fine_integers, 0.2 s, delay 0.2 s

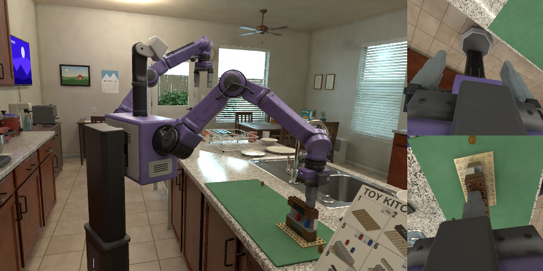R 343 -630 143, 0 0 -100, -92 39 0, 0. L 478 97 527, 0 0 -100, 0 -100 0, 94. Base. Camera -520 -1046 523, 65 74 -18, 75 -66 3
34326,-62987,14257,17283,-26177,-17,0,47830,9710,52672,31398,-5,38,9400,0,0,0

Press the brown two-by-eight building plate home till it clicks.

34577,-63031,12171,17276,-26195,-140,28,48039,9482,52589,31410,5,8,9400,1,1,2
